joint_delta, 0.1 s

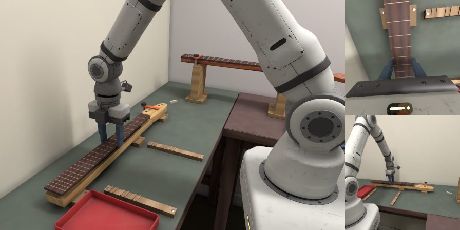R joints 13 35 109 0 36 90, 554 -114 887, 0 0 -100, -98 22 0, 48. Torso joints 512. Camera 281 487 1283, 13 -89 -43, -99 -16 4

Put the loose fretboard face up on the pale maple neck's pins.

R500504499501497500490
